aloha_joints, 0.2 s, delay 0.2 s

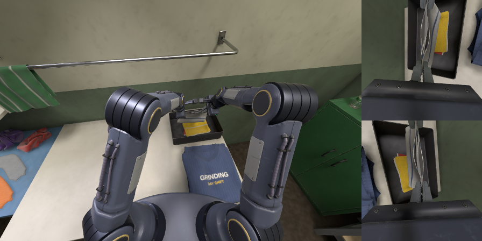R joints -19 39 -24 88 24 31 -119, 619 -148 1045, 43 28 -86, 87 11 48, 4. L joints -47 51 -35 86 13 26 -74, 601 -13 1047, 49 -17 -86, -87 -11 -48, 5. Torso joints 592. Base. Head 0 49. Camera 52 -1 1603, 66 0 -75, 0 -100 0
[-0.819, 0.884, -0.610, 1.506, 0.228, 0.449, -1.289, 0.04, -0.336, 0.686, -0.427, 1.529, 0.413, 0.548, -2.083, 0.04, 0.592, 0.000, 0.000, 0.000, -0.001, 0.851]

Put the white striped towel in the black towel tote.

[-0.811, 1.036, -0.646, 1.327, 0.240, 0.459, -1.195, 0.05, -0.200, 0.793, -0.362, 1.342, 0.474, 0.589, -2.224, 0.04, 0.593, 0.000, 0.000, 0.000, 0.001, 0.851]
